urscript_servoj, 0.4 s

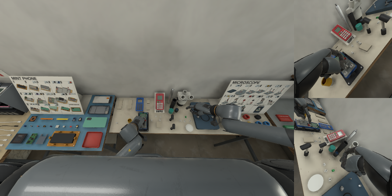R joints 17 96 -70 119 20 -6 50, 417 -327 133, -1 1 -100, 83 56 0, 0, tips 36 77 94, 30 110 121, 6 40 65, -13 37 60. L joints -23 18 -47 113 -23 -52 34, 352 49 56, 0 -1 -100, -96 29 -1, 0, tips 35 -77 95, 30 -110 121, 6 -40 65, -13 -37 59. Torso joints 774. Base. Camera 121 1 757, 56 1 -83, 2 -100 0
servoj([0.2940, 1.6696, -1.2240, 2.0765, 0.3443, -0.0975, 0.8701]) # right
rq_move(255) # right
set_thumb([0.036, 0.077, 0.094]) # right
set_index([0.030, 0.110, 0.121]) # right
set_middle([0.006, 0.040, 0.065]) # right
set_ring([-0.013, 0.037, 0.060]) # right
servoj([-0.3929, 0.3149, -0.8177, 1.9729, -0.3984, -0.9049, 0.5956]) # left
rq_move(255) # left
set_thumb([0.035, -0.077, 0.095]) # left
set_index([0.030, -0.110, 0.121]) # left
set_middle([0.006, -0.040, 0.065]) # left
set_ring([-0.013, -0.037, 0.059]) # left
set_torso([0.774])
set_base([0.000, 0.000, 0.0000])

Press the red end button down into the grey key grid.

set_thumb([0.036, 0.078, 0.094]) # right
set_index([0.029, 0.110, 0.120]) # right
set_middle([0.006, 0.040, 0.064]) # right
servoj([-0.3925, 0.3177, -0.8124, 1.9572, -0.3960, -0.8870, 0.5982]) # left
set_index([0.030, -0.111, 0.120]) # left
